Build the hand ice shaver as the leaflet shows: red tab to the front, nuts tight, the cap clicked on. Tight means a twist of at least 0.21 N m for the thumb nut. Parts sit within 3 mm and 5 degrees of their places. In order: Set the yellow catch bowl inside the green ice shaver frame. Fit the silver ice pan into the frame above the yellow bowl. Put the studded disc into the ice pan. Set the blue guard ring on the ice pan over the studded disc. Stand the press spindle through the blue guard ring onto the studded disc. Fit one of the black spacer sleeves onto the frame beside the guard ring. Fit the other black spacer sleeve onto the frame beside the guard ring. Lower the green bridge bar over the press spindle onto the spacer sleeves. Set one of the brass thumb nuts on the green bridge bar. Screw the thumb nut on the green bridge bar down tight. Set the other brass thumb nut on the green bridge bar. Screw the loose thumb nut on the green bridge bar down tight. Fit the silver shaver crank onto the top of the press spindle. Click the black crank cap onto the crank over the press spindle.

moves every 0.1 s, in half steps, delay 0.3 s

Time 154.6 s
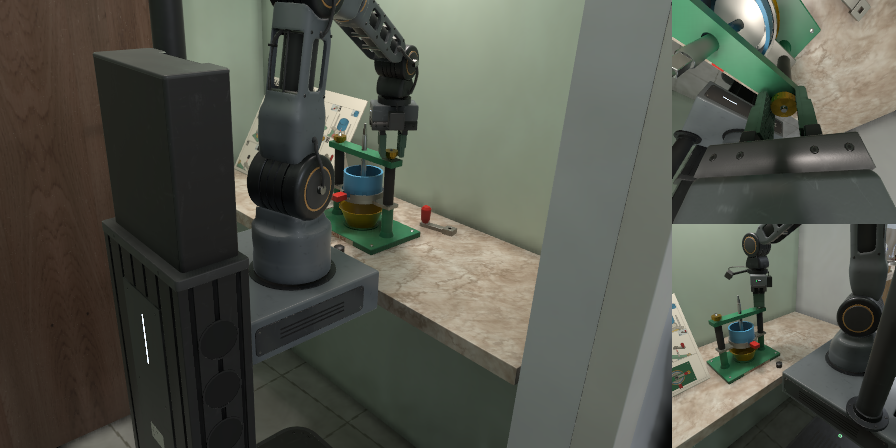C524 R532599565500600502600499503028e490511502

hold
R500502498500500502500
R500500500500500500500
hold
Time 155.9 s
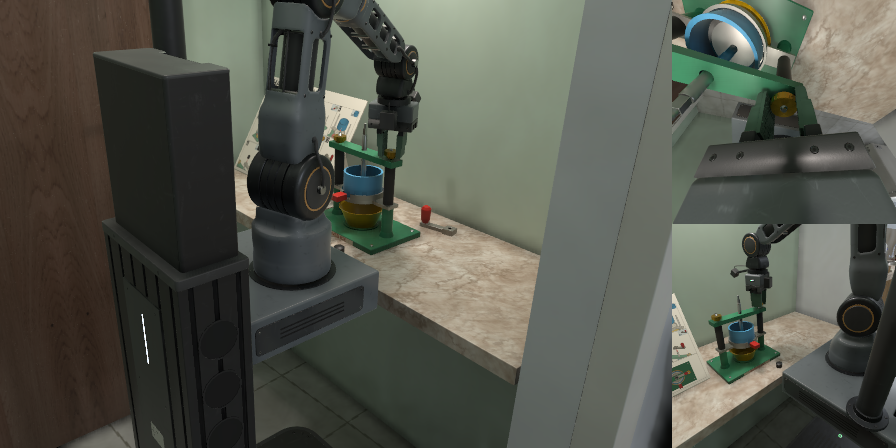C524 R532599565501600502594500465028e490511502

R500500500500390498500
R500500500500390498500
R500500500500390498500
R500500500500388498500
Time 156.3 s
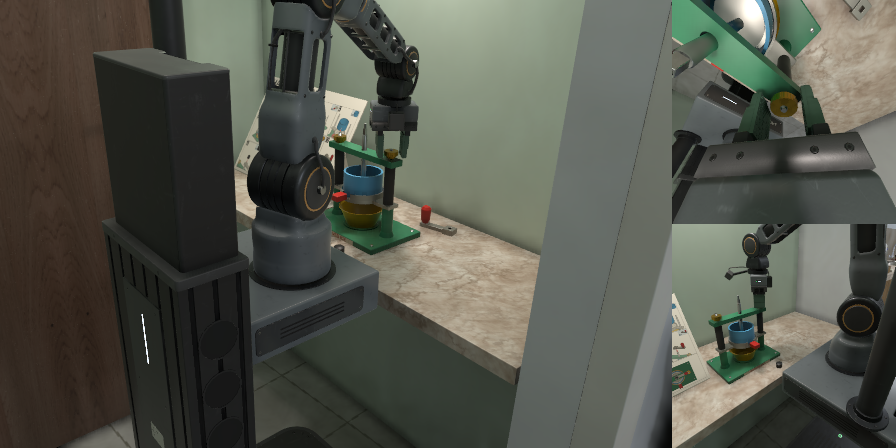C524 R532599565500600502600500507039e490511502

R500500500500388500500
R500498500500390500500
R500500500500390498500
R500500498500390498500
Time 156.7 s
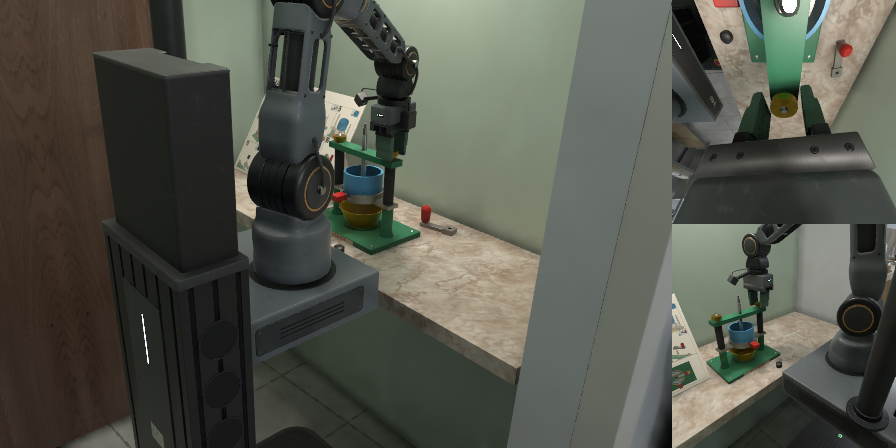C524 R532599565500600502562499578039e490511502

R500500500498390498500
R500500500498390498500
R500500500500388500500
R500500500500388500500
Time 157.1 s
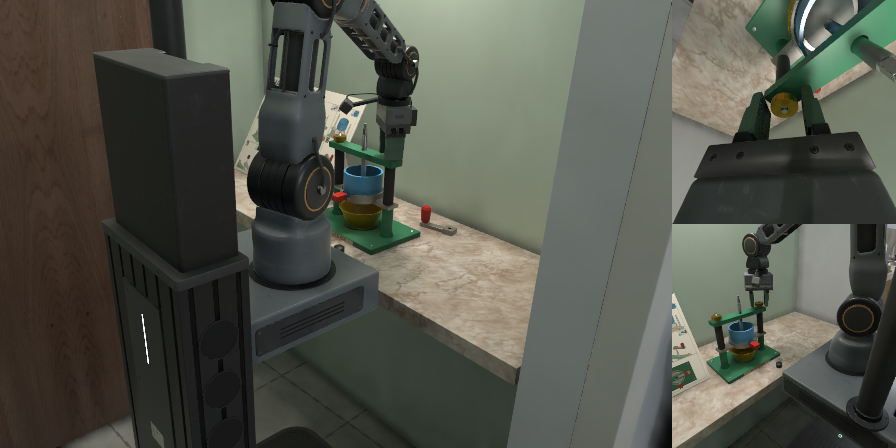C524 R532599565500600502474498597039e490511502

R500500500500388498500
R500500500500390498500
R500500500500390498500
R500500500500390498500
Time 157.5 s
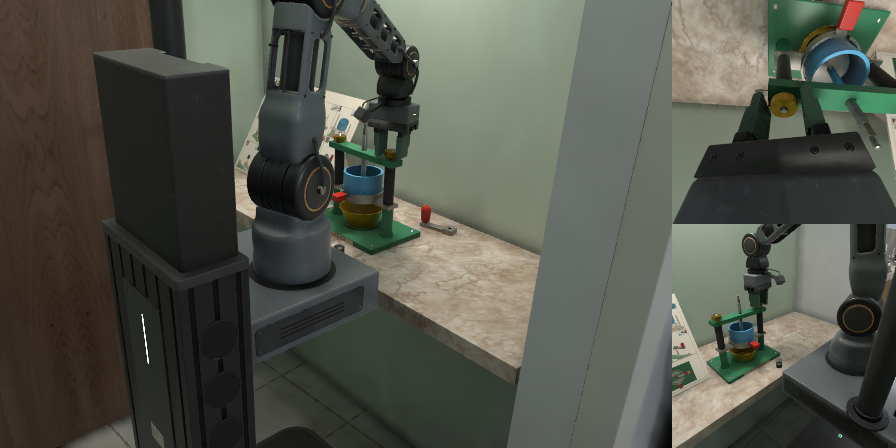C524 R532599565500600501411499546039e490511502

R500500500500390498500
R500500500498388500500
R500500500498388500500
R500500500500390498500
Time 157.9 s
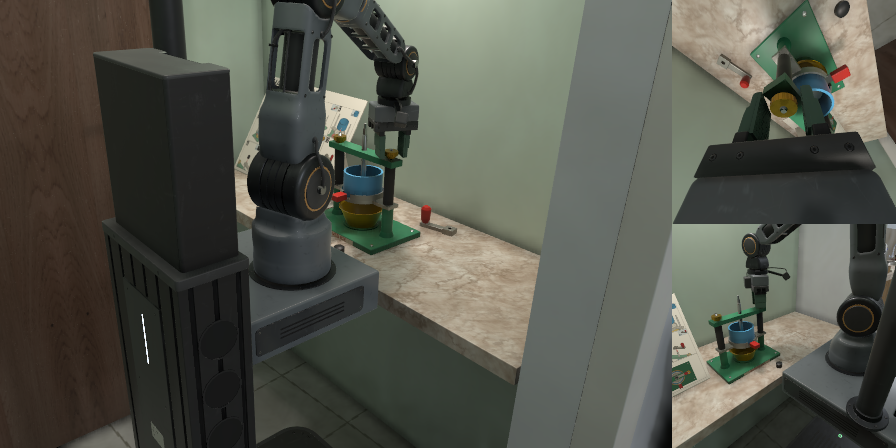C524 R532599565500600501406501466039e490511502

R500500498500390498500
R500500500500390498500
R500500500500388500500
R500500500500388500500
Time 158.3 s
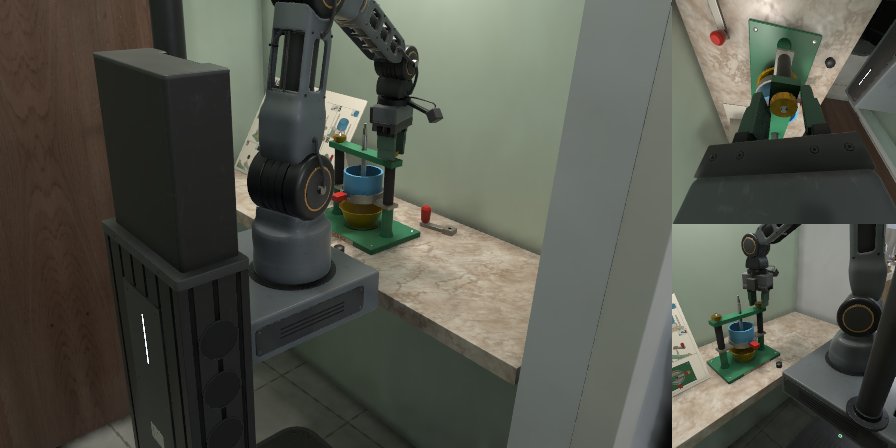C524 R532599565500600500452501412039e490511502

R502500500500398498461
R500500500500436498500
R500498500500484500500
R500500500500542502500
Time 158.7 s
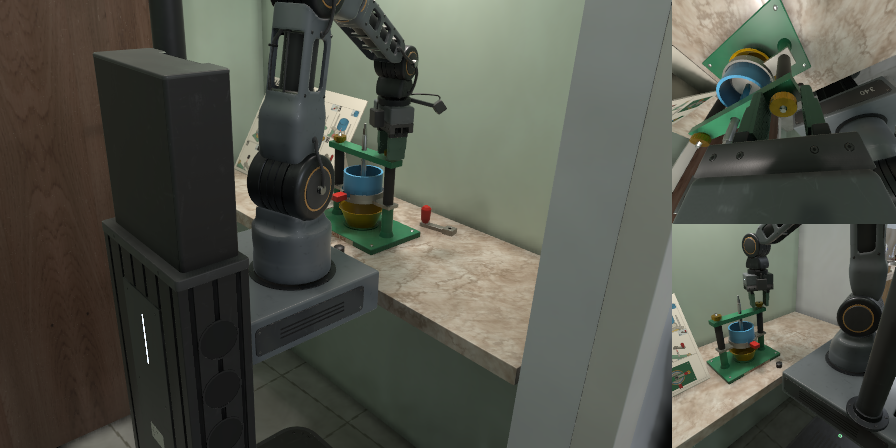C524 R532599565500600501542501409039e490511502

R500500500500588502500
R500500500500608500500
R500500500500612500500
R500500500502612502500
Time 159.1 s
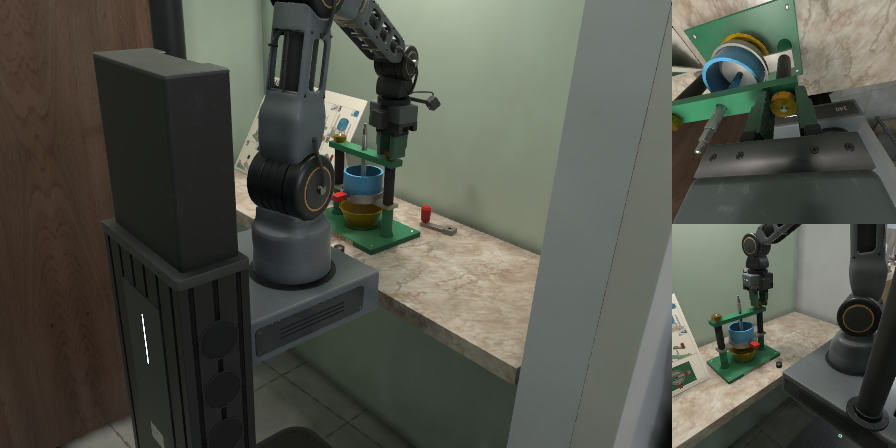C524 R532599565501600501555500417029e490511502

R500500498502610502500
R500500498502610502500
R500500498500612502500
R500500498500612502500
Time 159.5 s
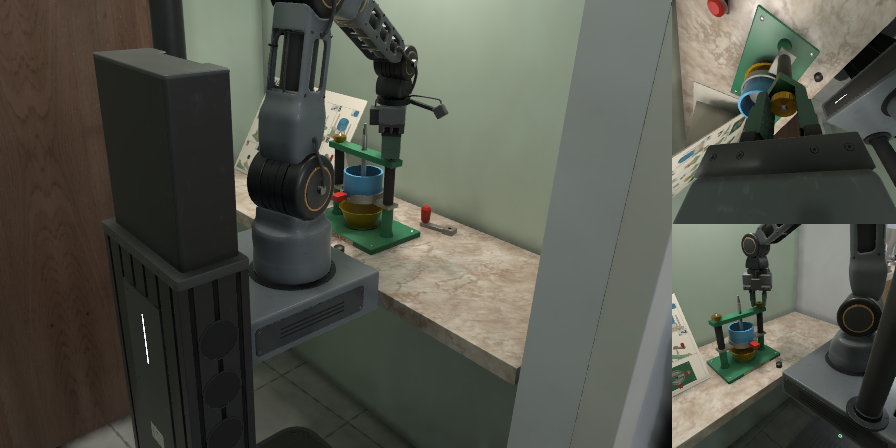C524 R532599565501600501477501403028e490511502

R500500498500610502500
R500500498500610502500
R500500498500610502500
R500500498500610502500
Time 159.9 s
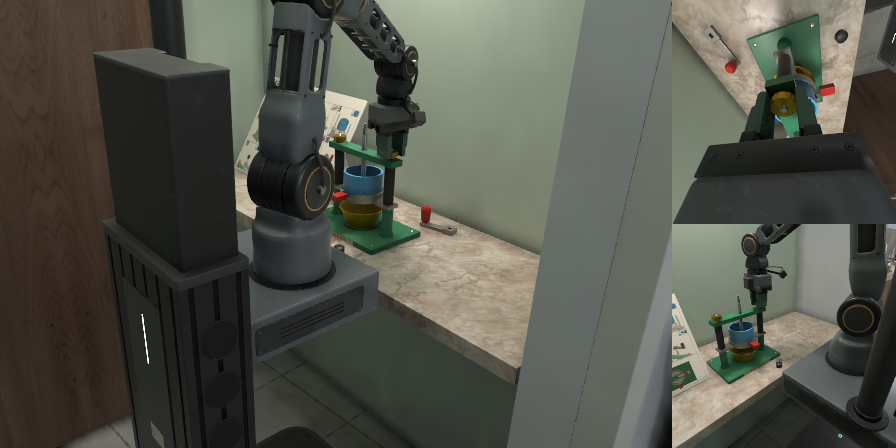C524 R532599566501600501418501443028e490511502

R498500498502612502500
R498500498502612502500
R498500498501612504500
R498500498501610504500
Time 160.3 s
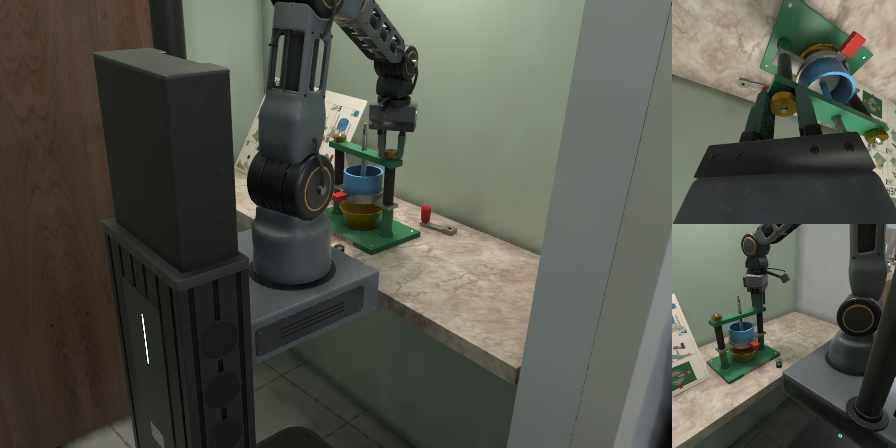C524 R532599566501600500405501531028e490511503

R498500498502610502500
R498500500502610502500
R498500500502612502500
R498500500502612502500
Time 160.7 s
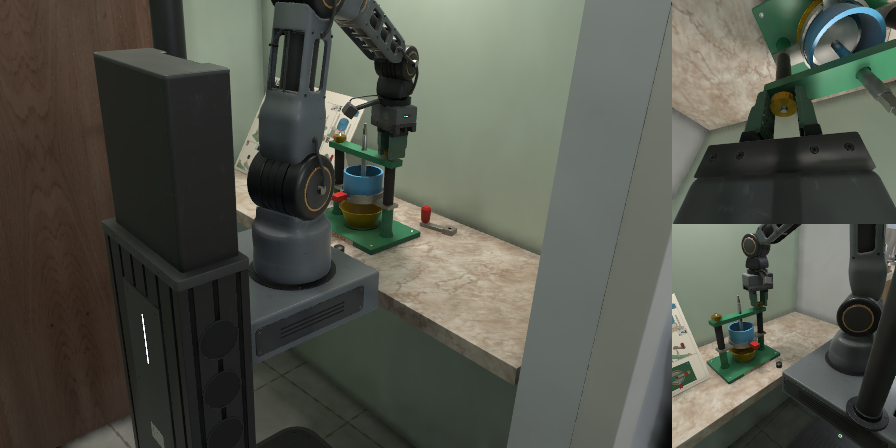C524 R533599565501600501450500587029e490511502

R498500500502612502500
R498500500502610502500
R498502500502610502500
R500502500502610502500
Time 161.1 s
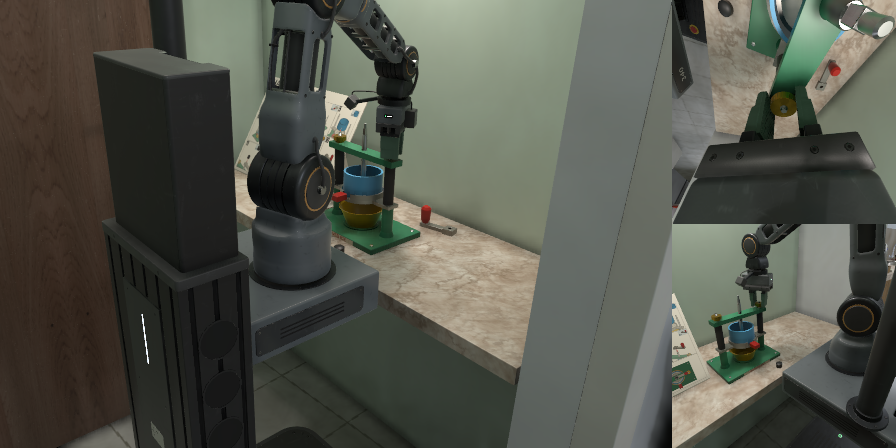C524 R533600565501600501530499595028e490511502

R500502500502612502500
R500502500500612502500
R500502500500604502500
R500500500500564500500
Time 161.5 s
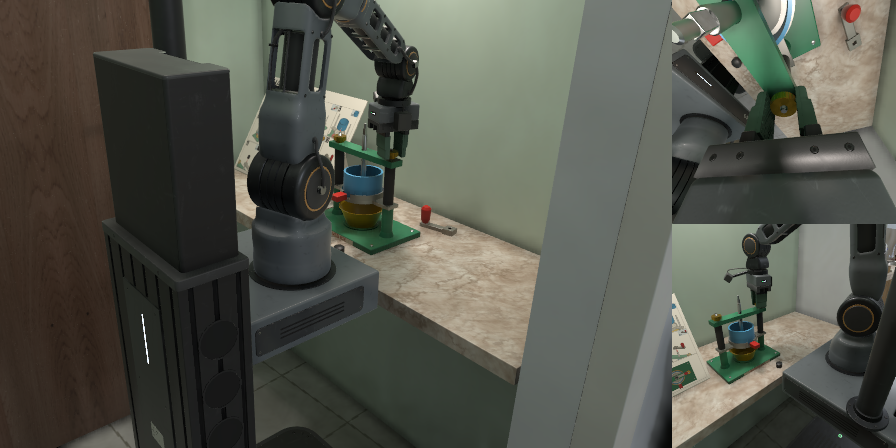C524 R532600565500600501594499533028e490511502

R500500500500524500500
hold
hold
R500500500500500500511
